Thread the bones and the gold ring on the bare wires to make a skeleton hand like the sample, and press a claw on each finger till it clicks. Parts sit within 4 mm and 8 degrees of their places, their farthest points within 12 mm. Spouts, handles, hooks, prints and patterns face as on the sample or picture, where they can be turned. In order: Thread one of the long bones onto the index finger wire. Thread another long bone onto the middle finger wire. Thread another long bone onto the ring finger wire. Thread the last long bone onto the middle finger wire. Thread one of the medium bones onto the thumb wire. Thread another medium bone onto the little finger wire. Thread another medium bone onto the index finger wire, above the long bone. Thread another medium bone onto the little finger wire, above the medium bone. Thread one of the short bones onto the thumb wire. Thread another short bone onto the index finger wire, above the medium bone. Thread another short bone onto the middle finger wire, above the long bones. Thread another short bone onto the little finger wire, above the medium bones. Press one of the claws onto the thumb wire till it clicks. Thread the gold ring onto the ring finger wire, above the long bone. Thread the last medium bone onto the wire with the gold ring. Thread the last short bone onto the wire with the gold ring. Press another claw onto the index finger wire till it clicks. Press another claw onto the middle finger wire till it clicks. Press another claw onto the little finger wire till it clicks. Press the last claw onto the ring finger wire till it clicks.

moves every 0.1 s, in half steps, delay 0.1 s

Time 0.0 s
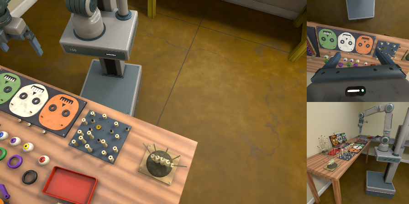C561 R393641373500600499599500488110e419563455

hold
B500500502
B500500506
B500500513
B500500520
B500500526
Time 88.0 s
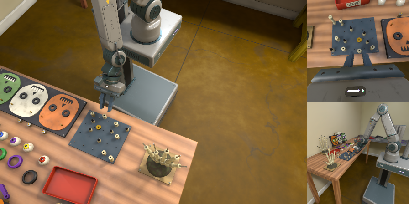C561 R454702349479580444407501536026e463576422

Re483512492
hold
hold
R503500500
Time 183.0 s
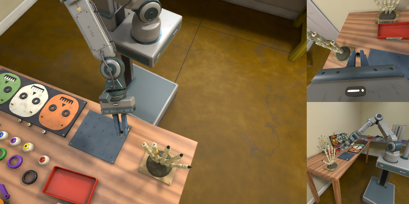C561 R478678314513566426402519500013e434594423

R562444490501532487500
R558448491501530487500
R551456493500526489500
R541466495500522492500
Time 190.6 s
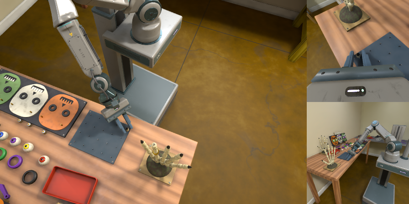C561 R479713331544571445422500438021e422611420

hold
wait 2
R500488500
R500474500500502500500
R504450496500504500500
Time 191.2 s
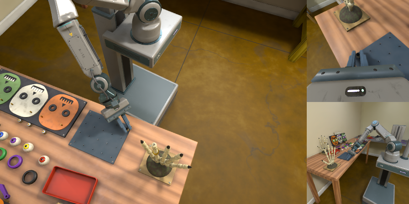C561 R479713331544571445422500438013e422611420

R508430491500510497500
R519424483500520497500
R529430475501530496500
R535436469501534496500
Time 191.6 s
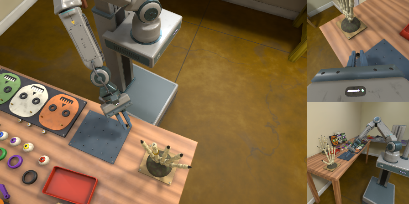C561 R481699329540570441417501444013e429600423

R536438468500536494500
R535438469500536494500
R532438469500536494500
R533438471498536496500
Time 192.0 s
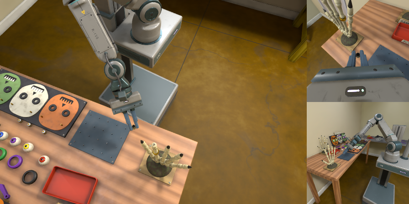C561 R488686323527570433406505467013e436593422

R533438471500536497500e555464489
R532438472501536496500
R533440471501536496500
R532440472500536494500
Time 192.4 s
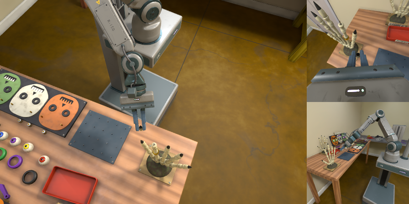C561 R496673317511569429401508493013e448585420

R532440472500536494500
R530440474500534497500
R532444475500532497500e540492478
R526452481500528497500
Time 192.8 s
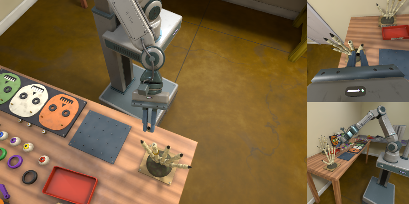C561 R502662312497569428402511516013e461579418

R519464485501522496500
R514474488500514497500
R510484493500510500500
hold
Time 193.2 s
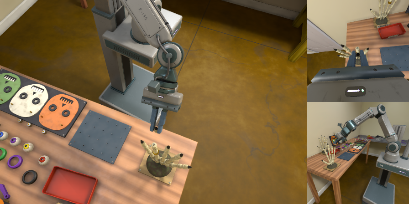C561 R507652308485570430407514534013e466579414

hold
hold
R499500499
hold
